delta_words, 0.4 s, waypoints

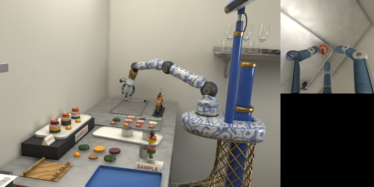R -98 434 2108, -26 95 16, 5 -15 99, 53, tips 0 -34 147, 30 17 147, -30 17 147. Base. Camera 498, 1 20 98, 100 -4 0

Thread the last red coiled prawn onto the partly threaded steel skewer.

R left 9 down 40 away 6 tipaway 0 open 1t500500500i500501500m500500500 B500500500
